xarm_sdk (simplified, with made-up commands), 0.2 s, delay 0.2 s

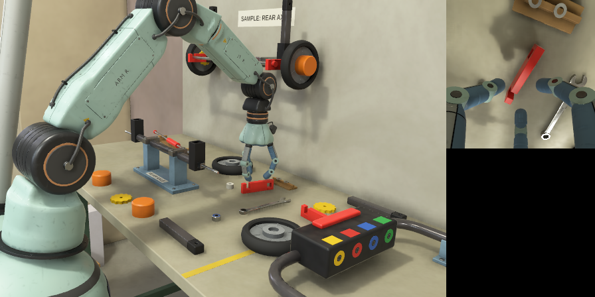R 517 53 57, 0 0 -100, -22 -97 1, 47, tips 0 -31 146, 27 16 147, -27 16 147. Base. Camera -231 -784 422, 58 77 -25, 80 -60 2
arm.set_servo_cartesian([516.8, 52.5, 57.1, 179.7, 0.2, -12.9])
arm.set_gripper_position(281)
arm.move_thumb(0.0, -31.4, 146.3)
arm.move_index(27.2, 15.6, 146.7)
arm.move_middle(-27.4, 16.2, 146.8)
base.move(0.0, 0.0, 0.0)

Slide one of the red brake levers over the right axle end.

arm.set_servo_cartesian([526.5, 51.6, 47.6, 179.9, -0.5, -11.8])
arm.set_gripper_position(282)
arm.move_thumb(0.0, -31.7, 146.4)
arm.move_index(27.5, 15.9, 146.8)
arm.move_middle(-27.7, 16.5, 146.9)
base.move(-0.1, 0.2, 0.0)
